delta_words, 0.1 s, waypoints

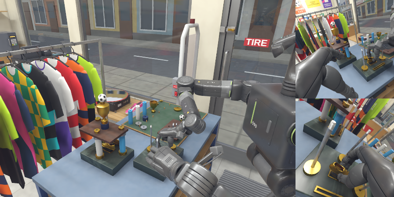R 73 620 795, -21 98 1, -81 -18 56, 17, tips 16 30 124, 23 61 125, 6 62 125, -10 43 56, -22 42 51. L 72 468 519, 8 82 56, 66 38 -65, 96, tips 15 12 123, 21 -106 124, 4 -106 125, -13 -107 122, -28 -104 102. Base. Camera 1606, 0 40 91, 100 0 0

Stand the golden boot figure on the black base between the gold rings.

R right 4 down 1 away 1 tipright 4 close 14t502521493i498489496m499492497r500499500l500500500 L right 0 tipnear 1 B500500500
